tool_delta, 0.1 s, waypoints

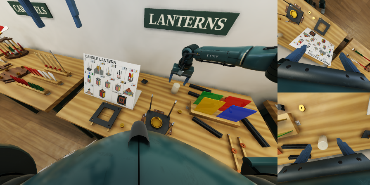R 258 419 465, 1 100 5, -94 -1 34, 84. L -250 72 354, 0 100 0, -100 0 0, 110. Base. Head 0 49. Camera 564, 0 75 66, 100 0 0

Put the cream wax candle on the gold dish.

R469492529500500501500 L500500501 B500500500 E500497
